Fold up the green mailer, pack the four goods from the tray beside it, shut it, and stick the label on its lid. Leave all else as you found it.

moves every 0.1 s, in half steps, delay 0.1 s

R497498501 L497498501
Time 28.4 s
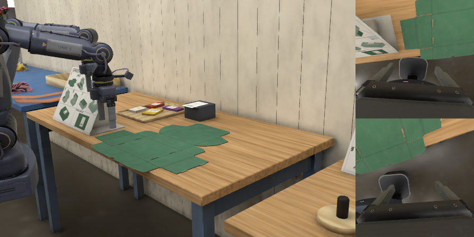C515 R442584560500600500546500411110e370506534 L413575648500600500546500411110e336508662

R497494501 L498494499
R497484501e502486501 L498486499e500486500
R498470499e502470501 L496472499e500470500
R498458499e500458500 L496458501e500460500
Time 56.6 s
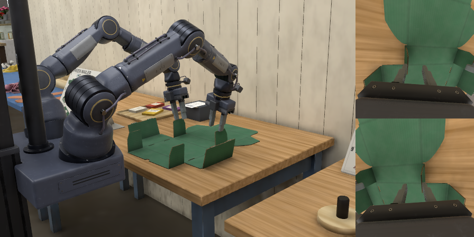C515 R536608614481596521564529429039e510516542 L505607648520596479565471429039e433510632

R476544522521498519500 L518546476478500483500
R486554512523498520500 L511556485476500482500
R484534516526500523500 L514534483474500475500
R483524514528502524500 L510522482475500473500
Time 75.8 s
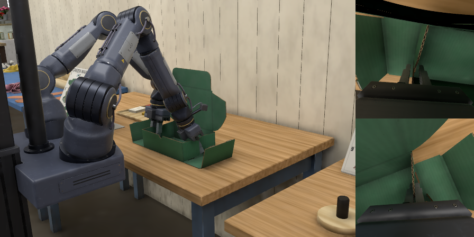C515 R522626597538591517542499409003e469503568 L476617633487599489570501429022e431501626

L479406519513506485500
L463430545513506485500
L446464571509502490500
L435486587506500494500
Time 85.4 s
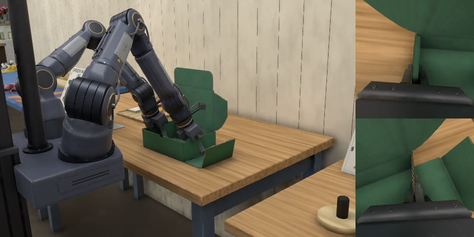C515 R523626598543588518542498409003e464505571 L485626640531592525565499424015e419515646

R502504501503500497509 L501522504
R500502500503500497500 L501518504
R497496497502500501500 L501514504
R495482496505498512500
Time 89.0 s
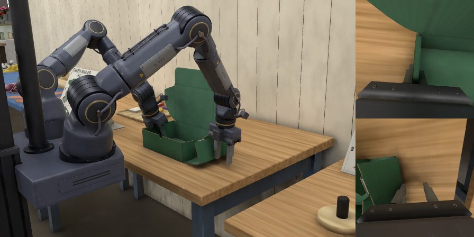C515 R539622568491599511563515424046e514505517 L485626640530592526564500424009e418514646

R475478528530500526500
R469482532530500526500
R464482541530498526500
R458482548526498523500
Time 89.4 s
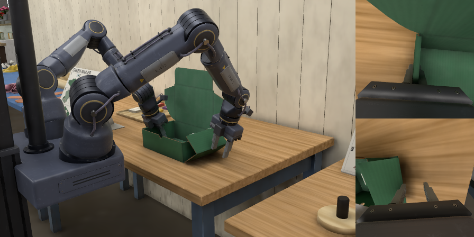C515 R535616572474591531559540430047e518510505 L485626640530592526564500424009e418514646

R456486547520500517500
R465478539510500509500
R472470529503500503500
R468476534
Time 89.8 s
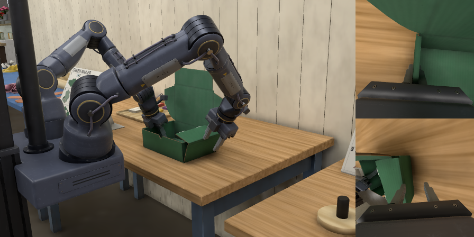C515 R528611581464584541554555436048e519511504 L485626640530592525564500424009e418514646

R459488544
R457498549
R460502548499500496500
R477506533495502482500
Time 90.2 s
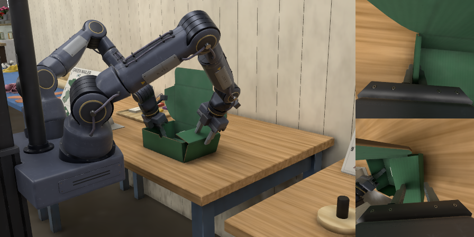C515 R520609590465584541554554436048e517509511 L485626640530592526565500424009e418514646

R492510520492502472500
R501506509494502479500
R501502503499500491500
hold
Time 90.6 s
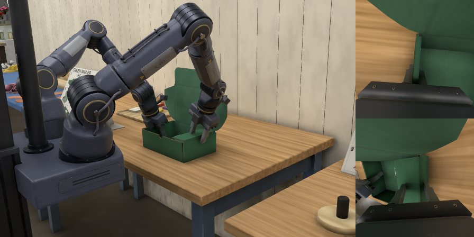C515 R519610593478590538560543433048e513504517 L485626640530592526565500424009e418514646

hold
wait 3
R498502499
hold
hold
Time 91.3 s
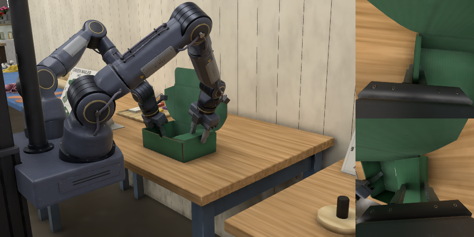C515 R519610593478590538561543434048e513504517 L485626640530592526565500424009e418514646

R498500499
hold
R499502502499502491496
R503508505495502477500
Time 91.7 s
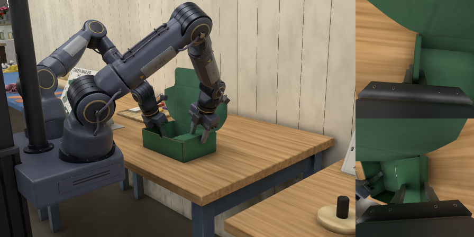C515 R519611593480590538562542433048e512503517 L485626640530592526565500424009e418514646

R503510509491504468500
R505512510490506463500
R508514509491508462495
R508516507493508462500
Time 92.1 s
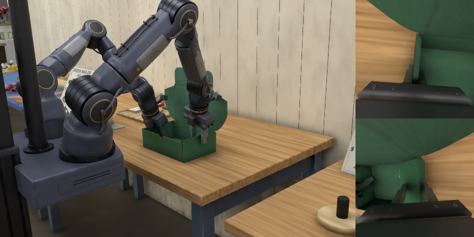C515 R520613594505595532567521428040e501495532 L485626640530592526565500424009e418514646

R508520509495508463500
R510526507495510463500
R511524504497508470486
R512518495
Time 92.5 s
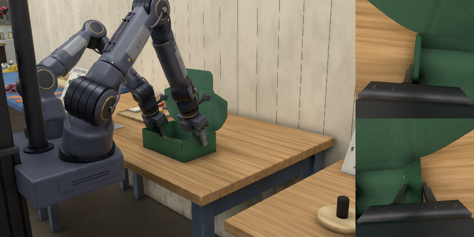C515 R523618595531591527565501424028e480494554 L485626640530592525565500424009e418514646

R510520495501500496490
R512524489500502500490
R509528490500500500490
R507530492500500500494
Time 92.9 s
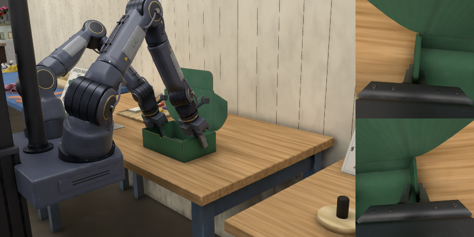C515 R524620594533590528565500424013e480496556 L485626640530592525565500424009e418514646

R503528497499500502493
R501518496497502501496
R501510496
hold
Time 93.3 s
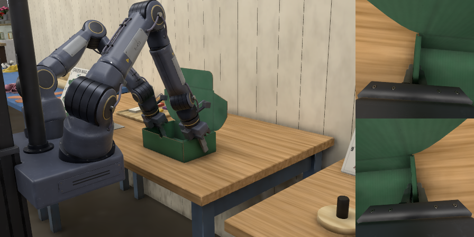C515 R525623594532591527565500424010e481498558 L485626640530592525565500424009e418514646

R501504498500500500497
hold
R501508498
R501518498500500500505
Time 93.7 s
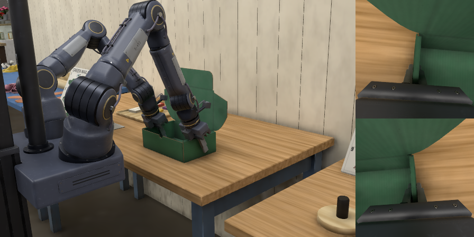C515 R525623593532591527565500424009e481499558 L485626640530592525565500424009e418514646

R499528497500500500507
R499540497
R499540497
hold
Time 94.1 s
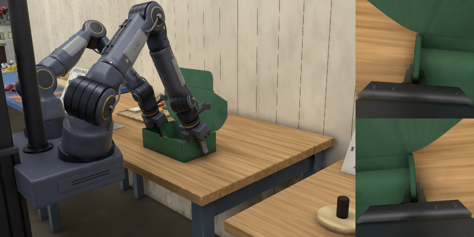C515 R525625593532591527565500424009e482500559 L485626640530592525565500424009e419514646

R501532498503500499510
R502534501503500499505
hold
R504532499
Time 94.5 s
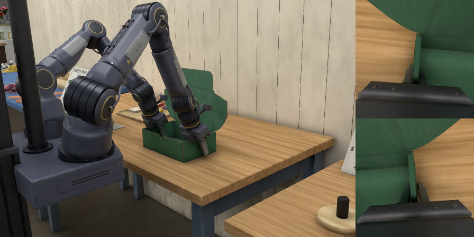C515 R524626593530592526565500424014e484500558 L485626640530592525565500424009e419514646

hold
hold
hold
hold
R502510501503500497509 L502502501503500497515
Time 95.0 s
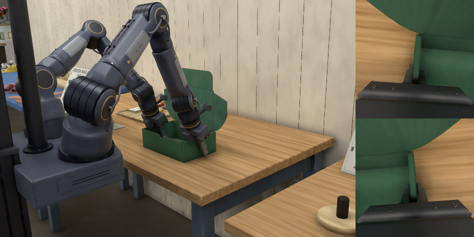C515 R524626593529592526565500424014e484500558 L485626640530592525565500424009e419514646

R500486500501500498500 L501484498501500498500
R497446503 L504456495
R493410502501500498540 L503428490
R488400484496502505537 L495420488499500502500
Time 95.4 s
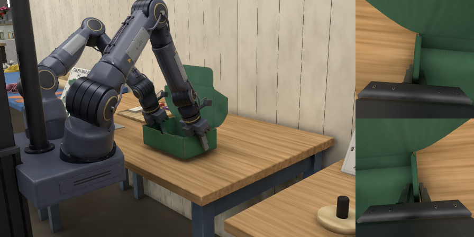C515 R524616594529593525565500424037e481492551 L485618640530592526565500424019e415508644

R490410463491500510500 L491424489494500506540
R496440434491500510500 L485428489491500510536
R497472409493500508500 L477430486491500510500e458470495
R497490394 L471432480493500508500e456468493
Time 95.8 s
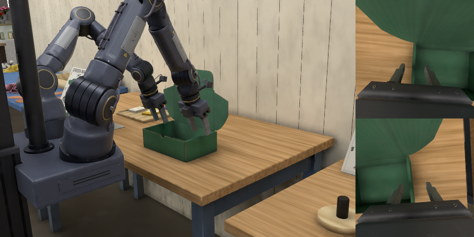C515 R522602581523595519565500424060e482482533 L482602637525595521565500424060e407499642

R497494390497500503500 L465434477496500505500e456464486
R496496394 L464438474497500503500
R498498392497500503500 L463438472497500503500
R497498394 L463440472497500503500
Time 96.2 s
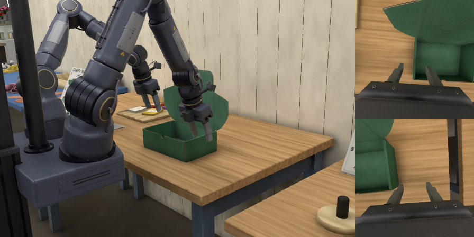C515 R522601558521596518565500424060e483477517 L475587632522596518565500424060e397491637

R497498396497500503500 L465440472497500503500
R496498392 L463438472497500503500
R498496392497500503500 L461438471499500504500
R498496392 L461438471499500504500
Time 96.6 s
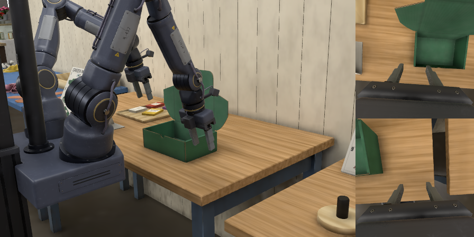C515 R522600533519597516565500424060e482475500 L466573625520597517565500424060e386483630

R497498394497502503500 L462438473497500503500
R496498394 L462438473496500505500e454478467
R497496394497500503500 L463438472e454480465
R497496394 L462440473497500503500
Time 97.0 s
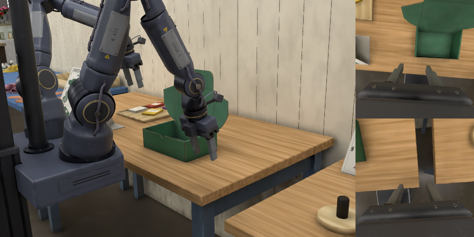C515 R521600511517598515565500424060e477475486 L458559619517597515565500424060e376477622

R498496401497500501500 L464444474497500503500
R497498436 L478464483
R499500477 L491488495
hold
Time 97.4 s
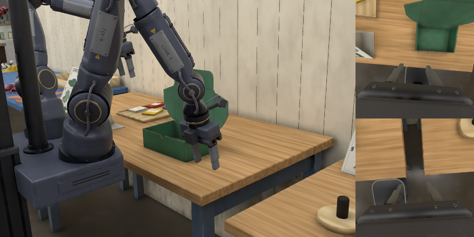C515 R521599500516598514565500424060e474474482 L455553616516598514565500424060e370474615

L499500502
hold
B504505497
B510514491
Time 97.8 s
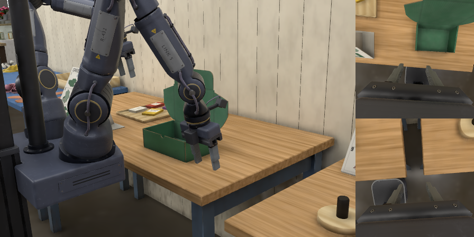C515 R521600500516598514564500424060e474474482 L455553616516598514564500423060e370474616

B518524484
B525532479
B532540474
B536545471
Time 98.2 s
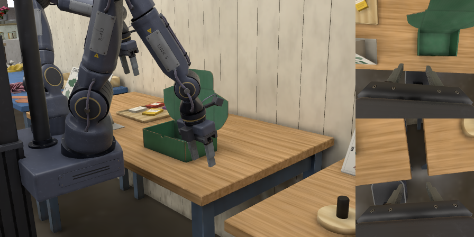C515 R519600509517598513560500420060e470474494 L459553630517598513560500420060e375474634

B539549468
B540550467
B541552466
B538548468
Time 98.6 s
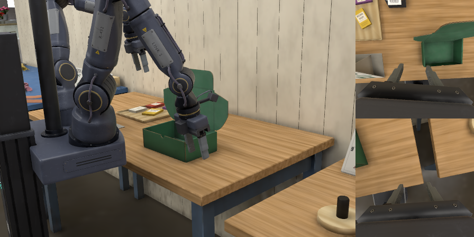C515 R516600526518598511552500414060e466474515 L469553652518598511552500414060e385474664

B536545470
B531540474
B525532480
R497498497500500500500 B518523485
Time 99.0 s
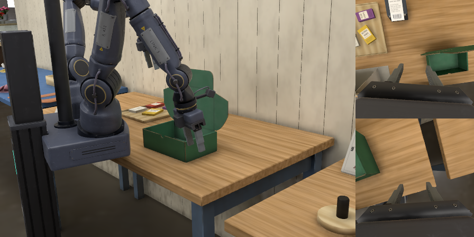C515 R515599539519598509545500411060e465474532 L478553668519598509545500411060e395474686

L497498495 B510513491
hold
hold
hold
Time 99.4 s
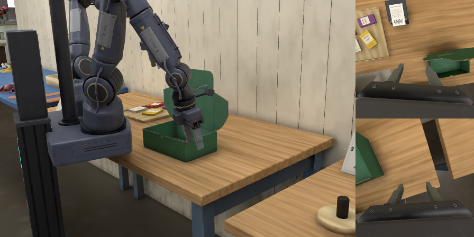C515 R515599541519598509543500410060e464474535 L480553670519598509543500410060e397474690

hold
hold
hold
hold
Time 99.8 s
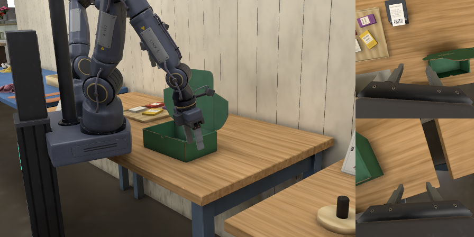C515 R515599541519598509543500410060e464474535 L480553671519598509543500410060e398474691

L492520537500492500526
L487542576500482500500
L483552593500478500500
L485548589500480500500
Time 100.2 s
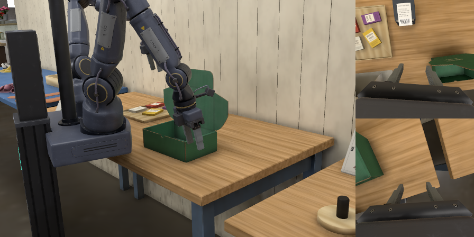C515 R515599541519598509543500410060e464474535 L478560683518598511552500415068e396475691

L484548591500480500500
L484550591500478500500
L485550589501480498500
L484550591503480499500
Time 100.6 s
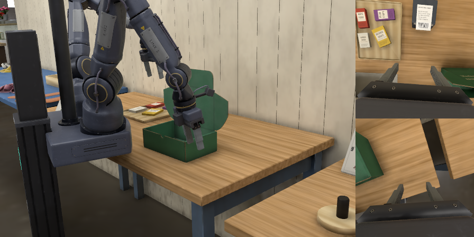C515 R515599541519598509543500410060e464474535 L475573705516598513566499425086e397477695

L485548589502478501500
L486548590500478500500e512526542
L486550592501480498500e512530543
L485550588501480498500e512530542
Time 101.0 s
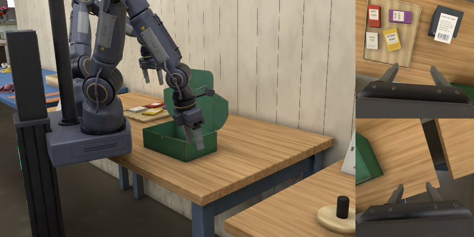C515 R515600541519598509543500410060e464474535 L472582722514598515576499435086e399482703

L486552586502480501500
L486556584502480501500
L486560584500480500500
L486562579500482500500
